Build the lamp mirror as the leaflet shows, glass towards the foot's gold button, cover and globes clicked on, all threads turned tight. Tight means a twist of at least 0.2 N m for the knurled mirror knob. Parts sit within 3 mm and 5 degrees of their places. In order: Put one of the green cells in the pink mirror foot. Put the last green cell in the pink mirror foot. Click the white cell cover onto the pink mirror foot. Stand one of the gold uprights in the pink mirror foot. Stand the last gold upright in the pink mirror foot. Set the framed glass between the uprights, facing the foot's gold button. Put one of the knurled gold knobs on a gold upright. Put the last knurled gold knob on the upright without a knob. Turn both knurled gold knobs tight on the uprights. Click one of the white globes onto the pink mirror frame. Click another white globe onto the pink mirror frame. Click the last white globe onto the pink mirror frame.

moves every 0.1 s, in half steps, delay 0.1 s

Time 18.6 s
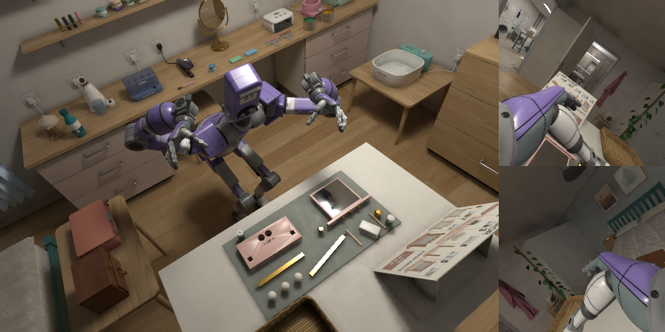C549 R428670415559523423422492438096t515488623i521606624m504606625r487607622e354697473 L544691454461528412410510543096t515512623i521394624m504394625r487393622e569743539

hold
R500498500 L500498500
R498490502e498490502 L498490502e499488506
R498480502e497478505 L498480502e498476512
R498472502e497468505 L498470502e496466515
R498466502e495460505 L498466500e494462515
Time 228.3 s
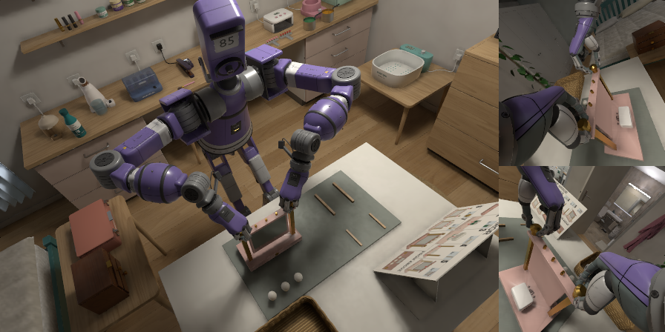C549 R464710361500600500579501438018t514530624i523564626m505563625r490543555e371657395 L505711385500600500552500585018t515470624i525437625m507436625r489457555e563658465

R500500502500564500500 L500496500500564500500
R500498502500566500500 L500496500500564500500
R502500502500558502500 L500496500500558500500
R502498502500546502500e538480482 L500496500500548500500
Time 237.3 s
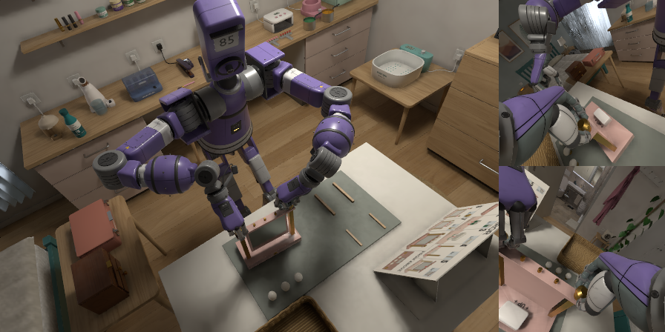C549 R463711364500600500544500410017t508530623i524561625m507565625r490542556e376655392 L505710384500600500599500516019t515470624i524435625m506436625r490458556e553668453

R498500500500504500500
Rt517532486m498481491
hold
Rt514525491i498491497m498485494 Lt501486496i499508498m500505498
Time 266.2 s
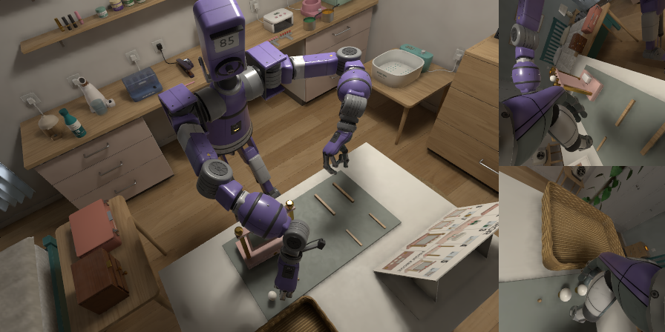C549 R495748333480595525479521405050t515514624i524579625m507580625r490540566e451670385 L553714420524588460592493540034t515478625i524429626m507429625r490460566e577671518

R498524500
R500510502
hold
hold
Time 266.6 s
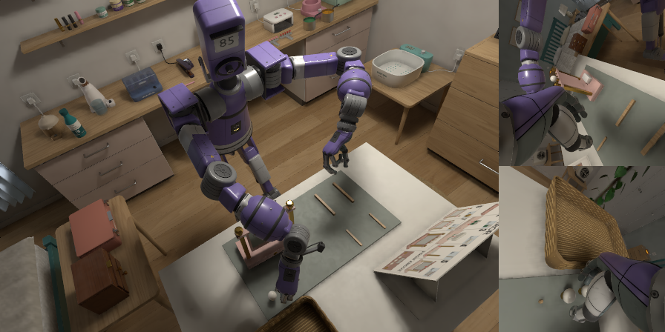C549 R495752333478594525481521404050t515514624i524579625m507580625r490540566e453674387 L552714420524588460592493540034t515478625i524429626m507429625r490460566e577671518

hold
R500514502t500505500i500495500m500495500
R501530504502502500500
R499534506t500505500i500495500m500495500
R499528506t500504500i500496500m500495500
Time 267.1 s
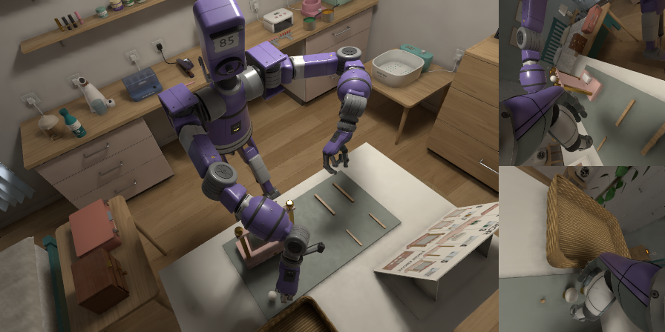C549 R495755334478594525480521404043t515518624i524576625m507576625r490540566e454676388 L552714420524588460592493540034t515478625i524429626m507429625r490460566e577671518

R499522504i500496500m500495500
R498520502t500503500i500496500m500495500
R500512500t500503500i500496500m500495500
Rt500503500i500496500m500495500
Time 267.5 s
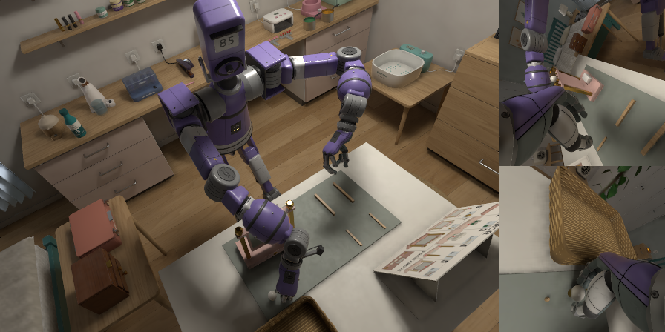C549 R495760334479594525480521404033t515522624i524571625m507570625r490540566e454680389 L552714420524588460592493540034t515478625i524429626m507429625r490460566e577671518

Rt500503500i500496500m500495500
Rt500503500i500496500m500495500
Rt500504500i500496500m500499499
Ri500496500
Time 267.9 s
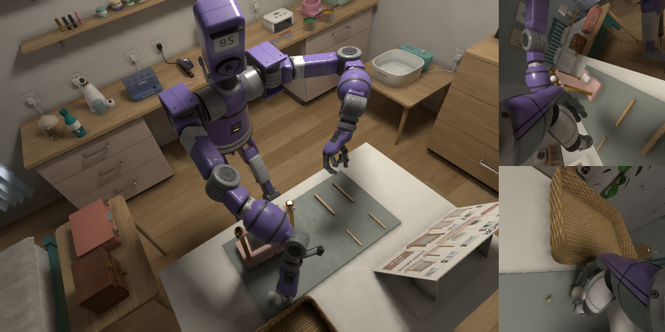C549 R495761334479594525480521404025t515525624i524566625m507564626r490540566e455680389 L552714420524588460592493540034t515478625i524429626m507429625r490460566e577671518

Rt500499500i500496500m500501500
Rt501506499i499498499m499495499
Rt501514497i499495498m499492498r500500497
Rt501515496
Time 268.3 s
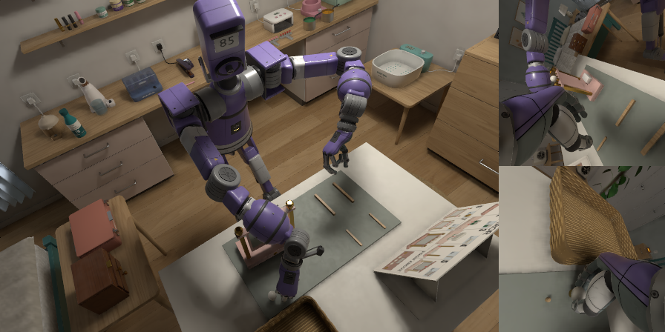C549 R495760334479594525480521404023t515525624i524563625m506564625r490540566e455680389 L552714420524588460592493540034t515478625i524429626m507429625r490460566e577671518

Ri499494498m500493498r500500497
Rt501514496i499493498r500500497
R498496502m500492497
R499476504500498498500t501514496r500500497
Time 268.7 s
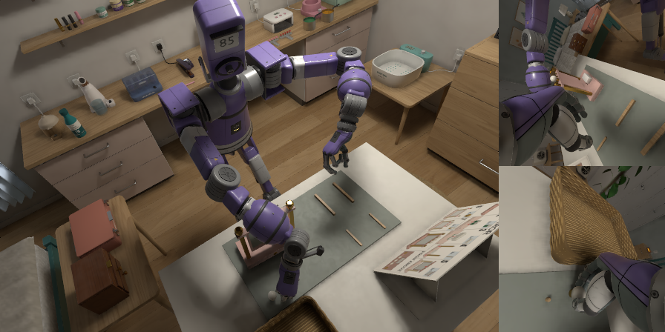C549 R495760334479594525480521404020t515528624i524563625m506563625r490540562e455680389 L552714420524588460592493540034t515478625i524429626m507429625r490460566e577671518

R499448506500494498500t501515496i499492498r500500497
R495424519502484498500m500491497
R491410532504476497500r500501498
R487400543504472497500t501517495m500491496r500501498
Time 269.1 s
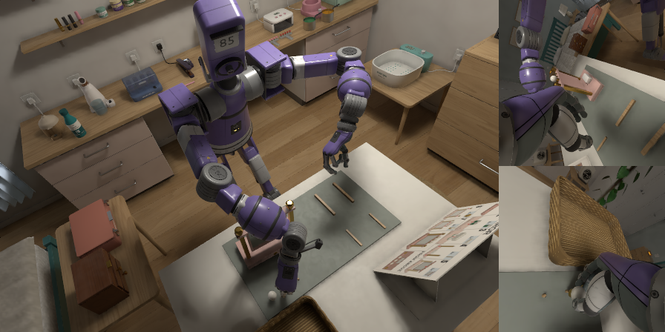C549 R495751336478595524485521403020t515528624i524563625m506563625r490540558e447671384 L553714420524588460592493539034t515478625i524429626m507429625r490460566e577671518

R486402549504472497500t501519494i498491497m499490495
R486402553504470497500r500501499
R484402553504470499500m499490496
R485406555504470499500m500491497r499502499
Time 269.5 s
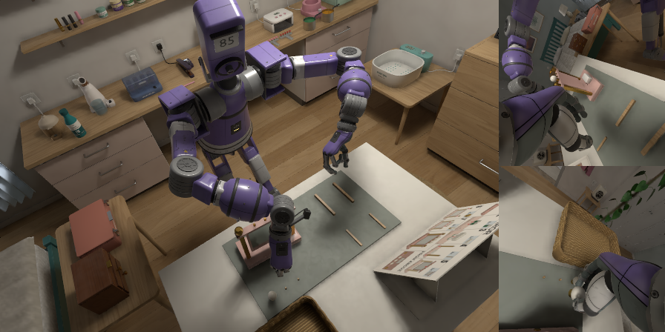C549 R492730346476595521506523403019t515528624i524563625m506562625r490542556e432656380 L552714420524588460592493539034t515478625i524429626m507429625r490460566e577671518

R483408559504468501500e446446507
R484410563504468501500e455446509
R483414568502468502500e456452513
R481428572502468502500e460462513
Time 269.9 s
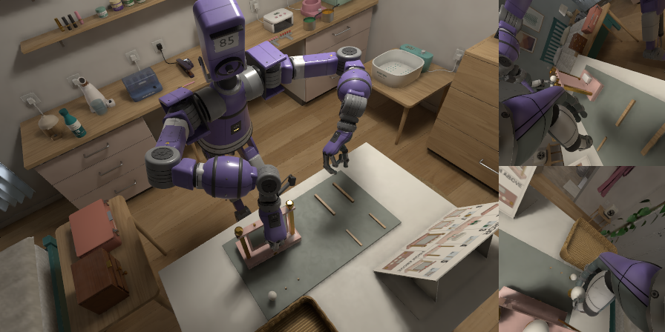C549 R488710359472595516529524407019t515528624i524563625m506562625r489544555e420644381 L552714420524588460592493539034t515478625i524429626m507429625r490460566e577670518

R482446574503468504500e467472511
R491476554501476504500e483482507
R495512533502484502500
R500520512502492502500
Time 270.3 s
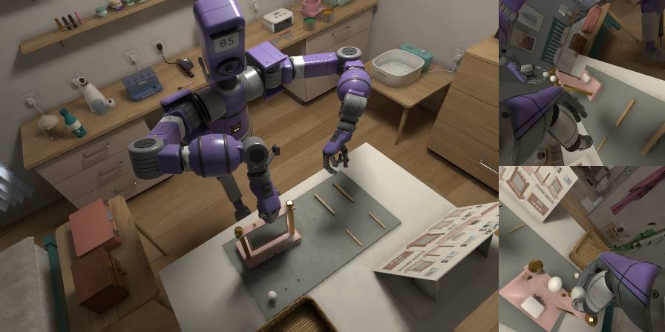C549 R484699373468594509547525415019t515528624i524563625m506562625r489544555e413638384 L552714420524588460592493539034t515478625i524429626m507429625r490460566e577671518

R498510502
hold
hold
hold
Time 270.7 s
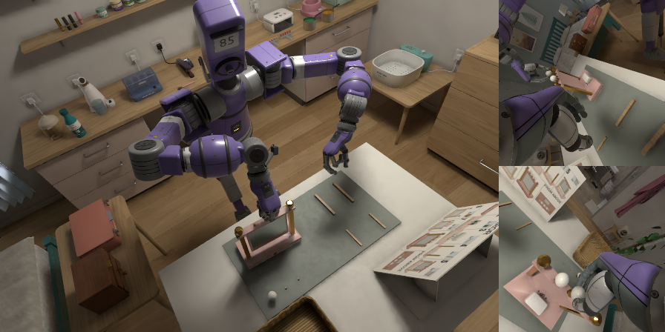C549 R484702374467594509550526417019t515528624i524563625m506562625r489544555e413639383 L553714420524588460592493540034t515478625i524429626m507429625r490460566e577670518

hold
R502504500498500502500
R504508499495498505500
R504510499493498507500
R504510499493498507500
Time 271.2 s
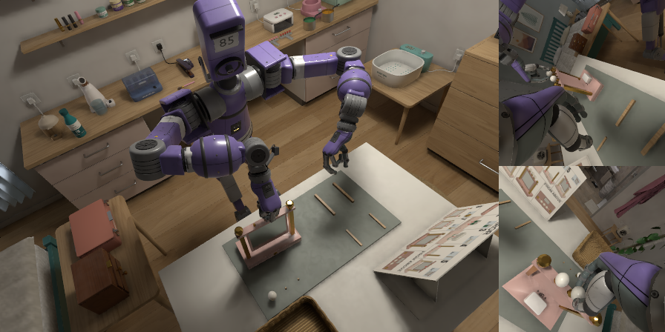C549 R484702374465593507550525417019t515528624i524563625m506562625r489544555e414639383 L552714420524588460592493540034t515478625i524429626m507429625r490460566e577670518

R502512500
R502512500
R500512500
R500512500
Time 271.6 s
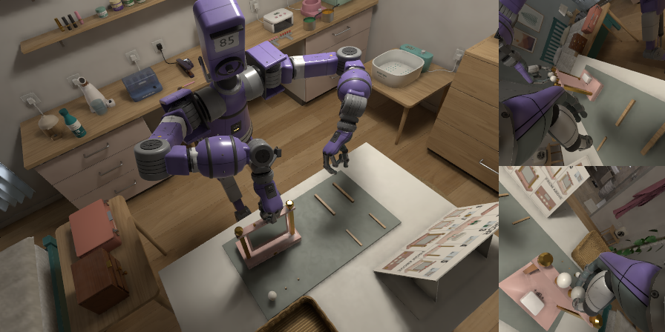C549 R485705374462592504550524417019t515528624i524563625m506562625r489544555e417639383 L552714420524588460592493540034t515478625i524429626m507429625r490460566e577670518

R500508500
hold
hold
R500502500t502524492i498487496m500488495
R500508500t503532487i497483493m499484492
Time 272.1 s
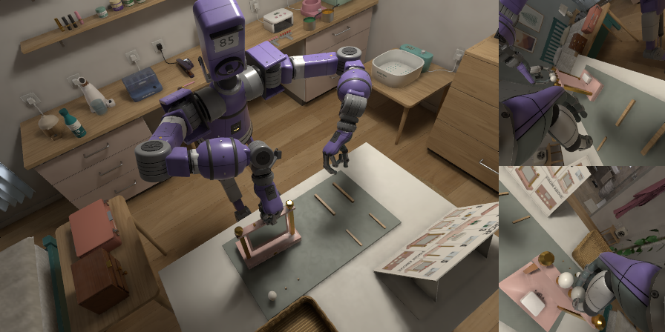C549 R485706374462592504550524417019t515528624i524563625m506562625r489544555e417640383 L552714420524588460592493540034t515478625i524429626m507429625r490460566e577670518

R500512500
R500516500t504534486i497482493m499483492
R500520500i498483494
R498522500
